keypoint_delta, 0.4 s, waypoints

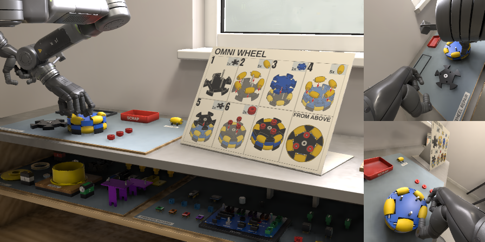R -312 305 1390, 10 98 14, 92 -4 -40, 26, tips 16 18 106, 16 75 107, 6 44 74, -10 40 66, -22 39 60. L -514 225 1516, 0 100 0, -85 0 -53, 14, tips 18 -27 107, 17 -67 108, 7 -44 74, -10 -40 66, -21 -39 59. Base. Camera 361, 0 22 98, 100 1 0

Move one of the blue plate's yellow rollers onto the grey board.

R500511500504499498495499501t500500501i500500500m500500500r500500500l500500499 L499500500504500502497500497t500500500i500501500m500500500r500500500l500500500 B500500500
